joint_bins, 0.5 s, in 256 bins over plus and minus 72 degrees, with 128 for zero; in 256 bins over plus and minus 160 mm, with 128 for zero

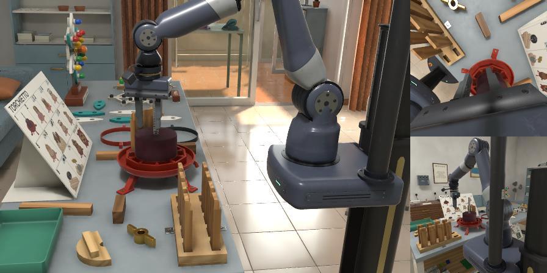R joints -4 31 83 0 67 109, 517 28 216, 0 -1 -100, 96 -27 0, 36. Torso joints 517. Base. Camera 516 1128 587, -12 -93 -35, -99 12 2

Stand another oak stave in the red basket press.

102 122 147 128 114 131 84 128 128 128 128
